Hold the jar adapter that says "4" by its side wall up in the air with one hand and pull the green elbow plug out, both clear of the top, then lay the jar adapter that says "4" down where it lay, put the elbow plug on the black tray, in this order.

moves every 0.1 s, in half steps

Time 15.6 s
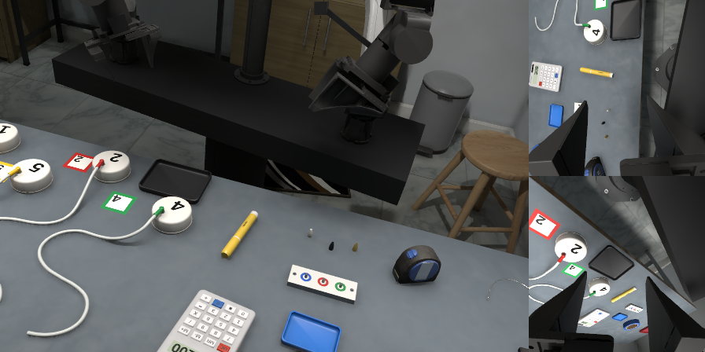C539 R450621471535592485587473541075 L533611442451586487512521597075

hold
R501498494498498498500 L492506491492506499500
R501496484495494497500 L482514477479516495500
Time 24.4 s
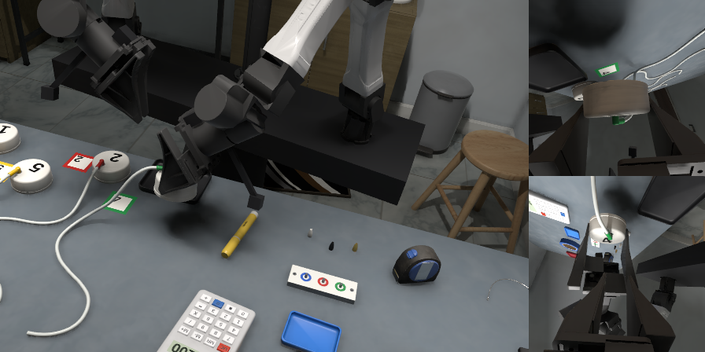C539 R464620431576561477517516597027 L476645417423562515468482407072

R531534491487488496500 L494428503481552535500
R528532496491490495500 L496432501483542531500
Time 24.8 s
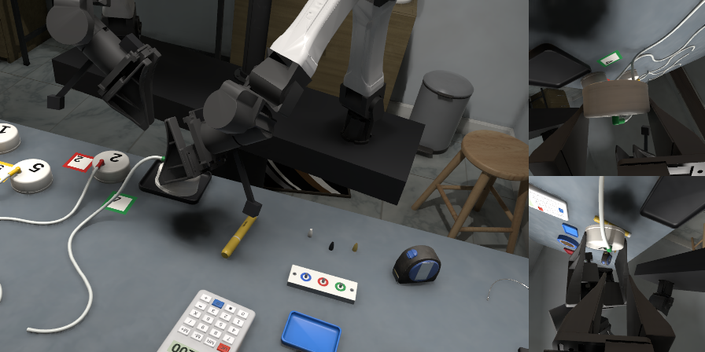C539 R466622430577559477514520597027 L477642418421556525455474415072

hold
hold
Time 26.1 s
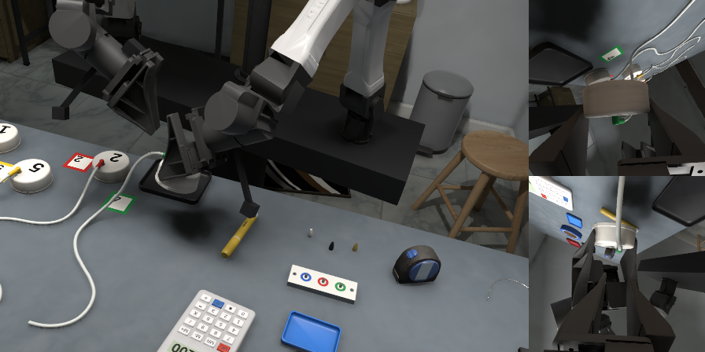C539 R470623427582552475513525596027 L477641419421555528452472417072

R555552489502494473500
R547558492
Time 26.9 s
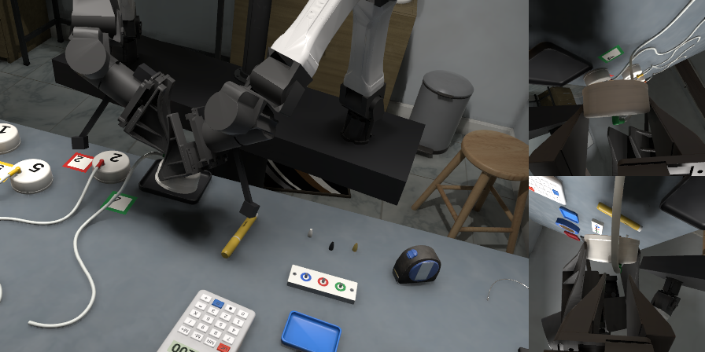C539 R477630424586545476514524596027 L477641419421555528452472417072

hold
R509520505504498497500
R513520504503498495500
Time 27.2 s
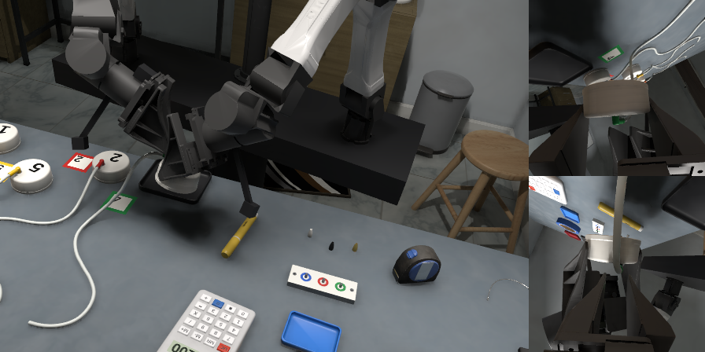C539 R477630424586545476514525596027 L477641419421555528452472417072

R515524504
R517532505505496495500
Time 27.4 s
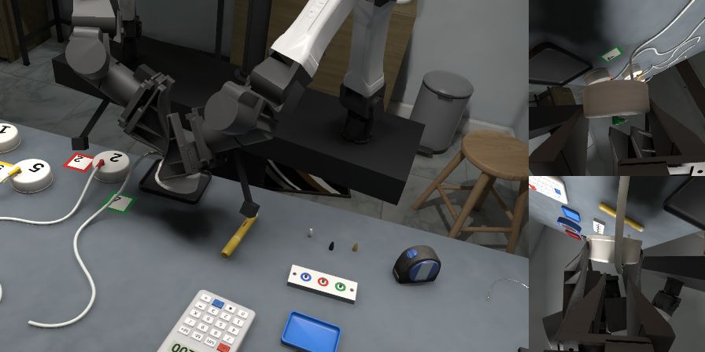C539 R477630423586544476514525596027 L477641419421555528452472417072

R515536508
R513540508
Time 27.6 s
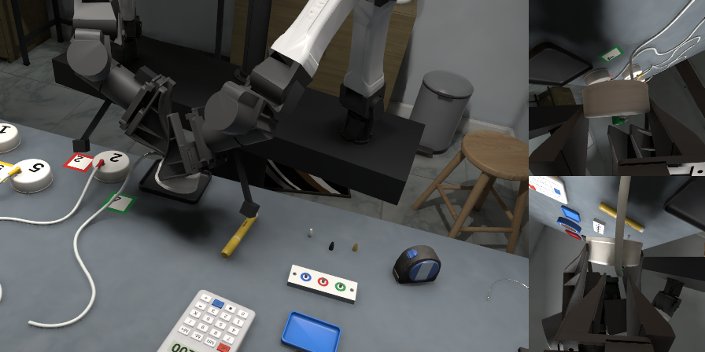C539 R478631423587544476514525596027 L477641419421555528452472417072

R511536508
R509532509508498497500 L491464491
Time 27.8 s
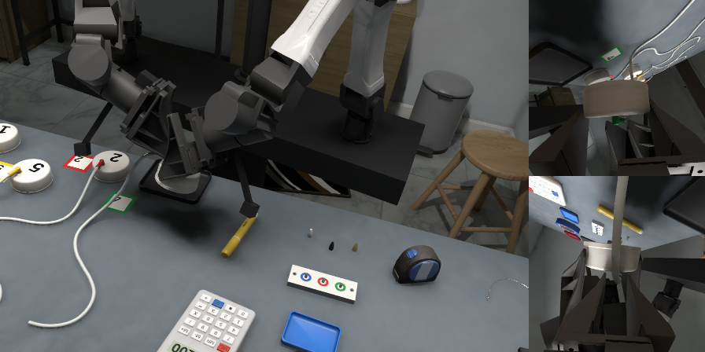C539 R478633423587544476514525596027 L477641419421555528452472417072

hold
hold
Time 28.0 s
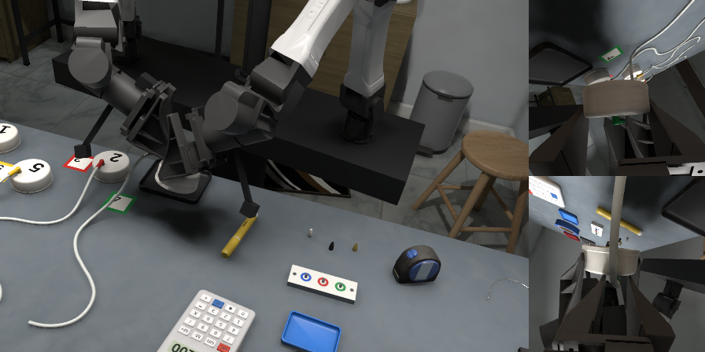C539 R478633423587544476514524596027 L477641419421555528452472417072

hold
hold
R508520511506498497473
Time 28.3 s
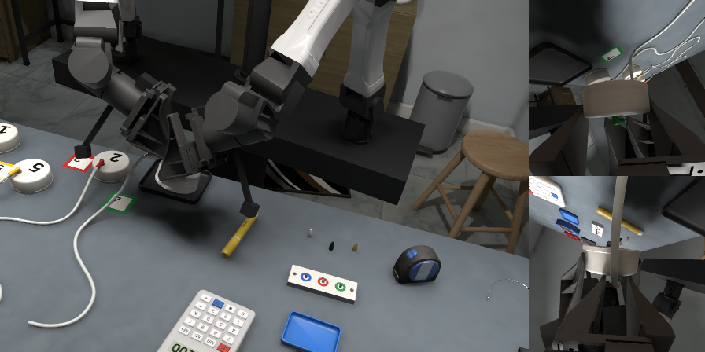C539 R478633423587544476514525596027 L477641419421555528452472417072

hold
R508520511
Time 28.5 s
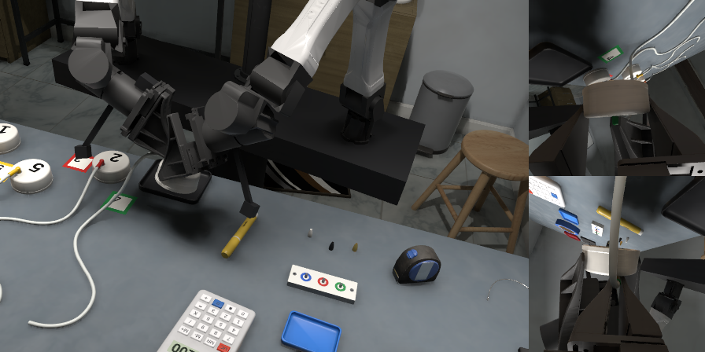C539 R478633423587544476514524596008 L477641418421555527452472417072

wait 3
R511492502499496496500 L497482494497500505500
R514468496493494493500 L504498497498498498500
R518450489486492490500 L510512498501498494500
R524432484480490489500 L516526501502496489500
R529418481475488486500 L521536505504496485500
R533406480471486484500 L527546506505496483500
R537394480469484483500 L530554507507494481500
R541384479467482481500 L534562509507494479500
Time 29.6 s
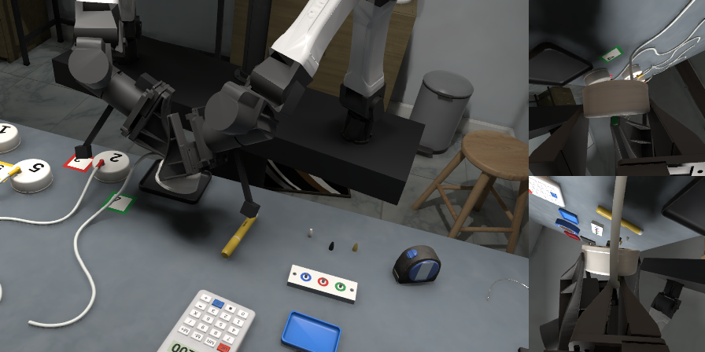C539 R479633423587543476514525596008 L477641418421555527452472417072

R545376481464480479500 L536566510506494477500
R549366480460478476500 L540572510508494474500
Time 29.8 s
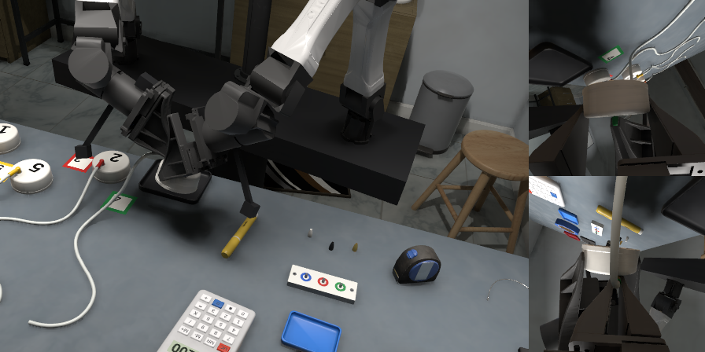C539 R479632423587543476514525596008 L477641418421555527452472417072

R554360481458476476500 L542576511508492472500
R556356481455476475500 L545580513509492470500
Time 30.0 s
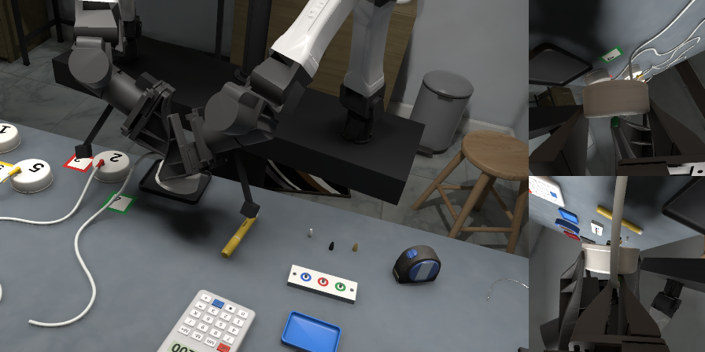C539 R479632423587543476514525596008 L477642418421556527452472417072

R556354481 L545578513
R554356481455476475500
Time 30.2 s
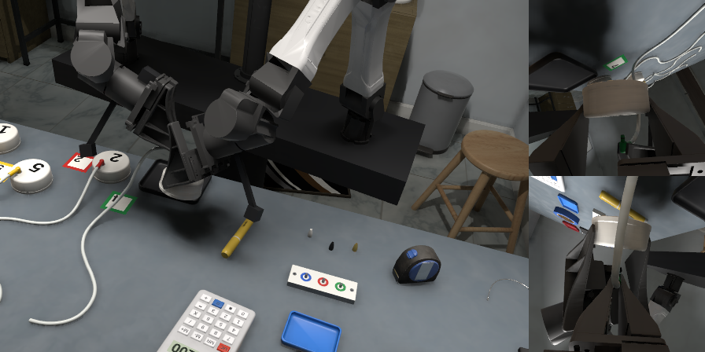C539 R482625422590537478510531595008 L480647419424560527452477415072

hold
hold
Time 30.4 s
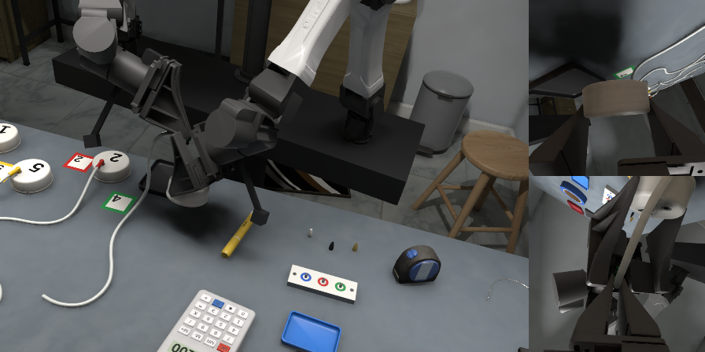C539 R484618421592532478509537592008 L481649420426562527452480415072

R512462496
hold
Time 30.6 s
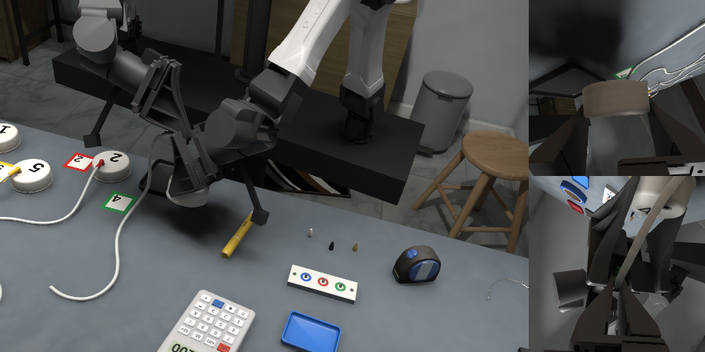C539 R484619421592532478509537592008 L481649420426562527452480415072

hold
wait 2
R485492510500502500500 L489492484499482494500
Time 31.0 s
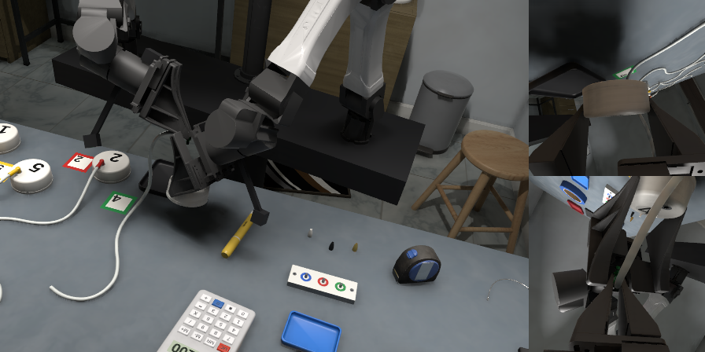C539 R484619421592532478509537592008 L481649420426562527452480415072

R459516523513510506500 L472474466497468494500
R429518536524522510500 L463480459500452488500
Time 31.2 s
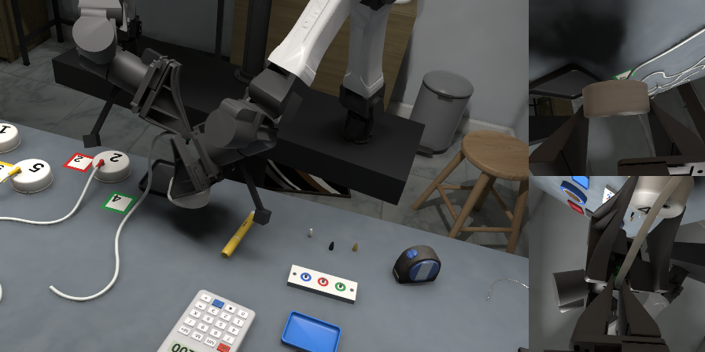C539 R483619421592533478510537593008 L482650419427564525455483412072

R404514546533530515500 L457488458500444486500
R390504546535536515500 L460502466503438483500
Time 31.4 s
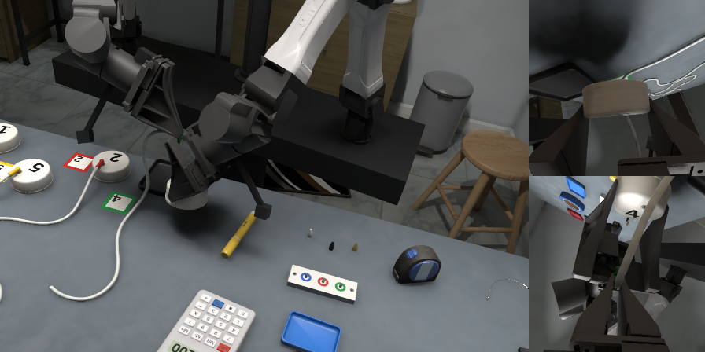C539 R478621424590536475514531594008 L480650418428567519463486408072

R395492537529536514500 L471516470505434483500
R418488531522530511500 L479524473508430485500
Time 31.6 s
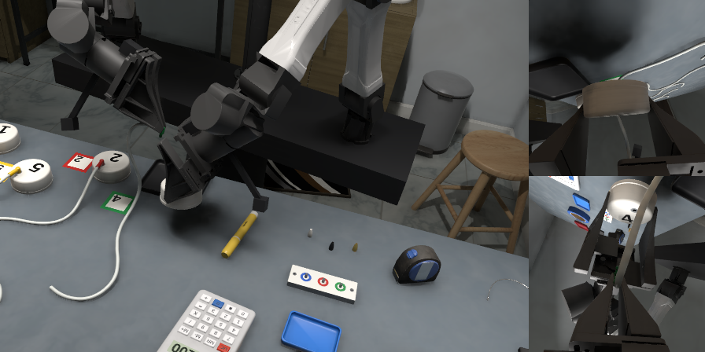C539 R470619425587540470520527594008 L478650417429569511474488404072

R442494528517522507500 L484530474508428487500
R463500524 L486536478507426491500
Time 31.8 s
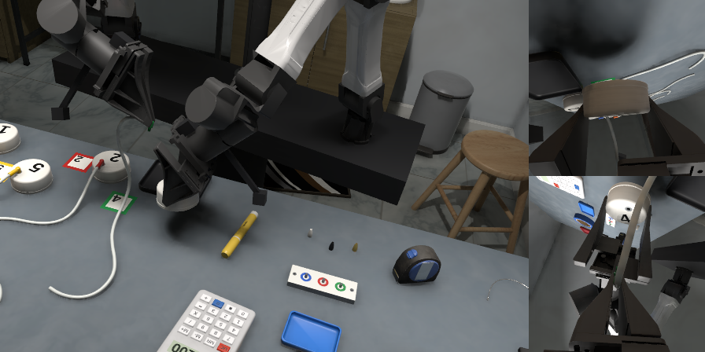C539 R467618426585541467524526594008 L477651416429570504483489402072

R479504520511510504500 L487540482507426493500
L492540485507426495500
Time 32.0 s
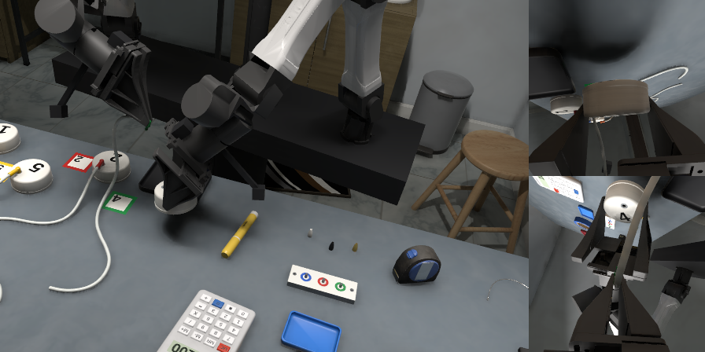C539 R466619427584543467525523594008 L476653416431572494500491400072

L491538483506426499500
L491532479505426503500
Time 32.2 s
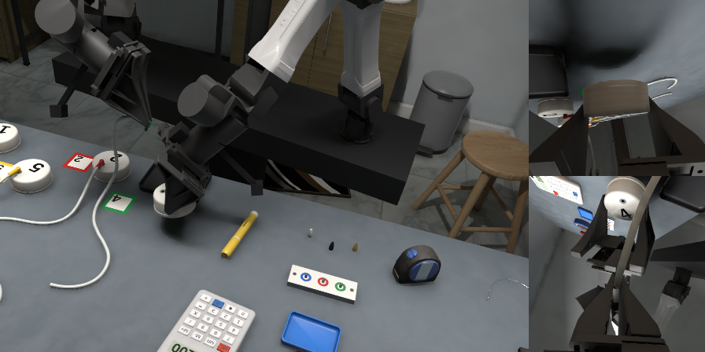C539 R466619427584543467526523594008 L475655415434573486513493401072

L493530479503426508500
L493530481502428510500
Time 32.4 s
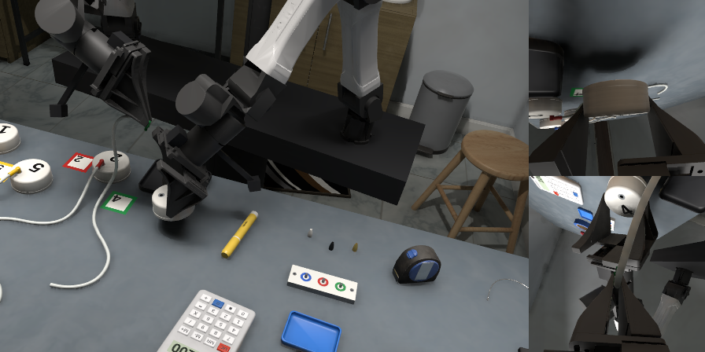C539 R466619427584543467526523594008 L475657414436573477527494404072

L495532483502430512500
L496532486500434514500
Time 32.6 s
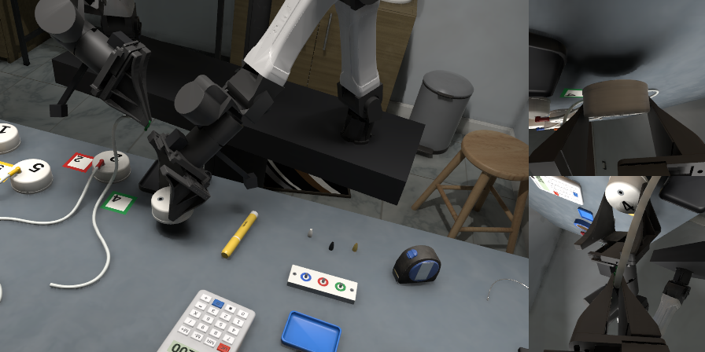C539 R466619427584543467526523594008 L475658414438573471537495407072

L496530490501440516500
L495526493499448516500
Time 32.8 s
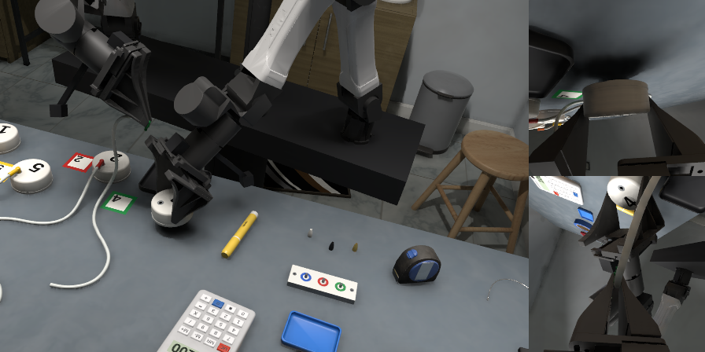C539 R466619427584543466526523594008 L475660414441571463550497414072

L493524495499456516500
L495530495498466512500
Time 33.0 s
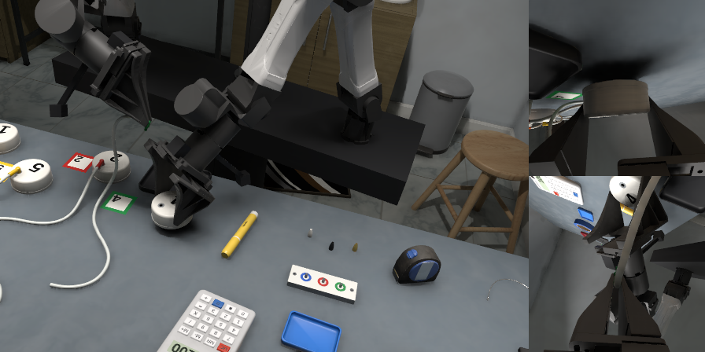C539 R466619427584543466526523594008 L475662414442570458558498418072

L497538494
L501544496
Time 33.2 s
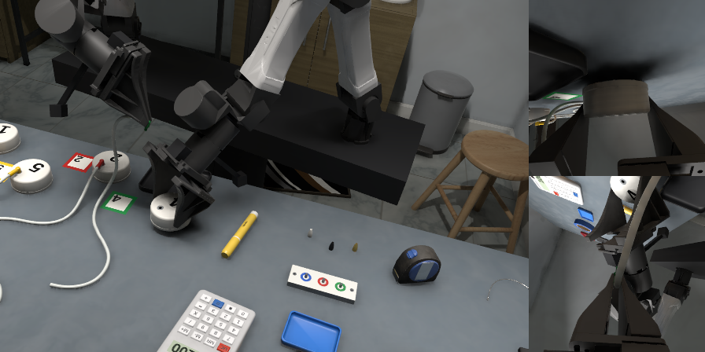C539 R466619427584543466526523594008 L474664414443569455562499421072

L504544499498488502500
hold
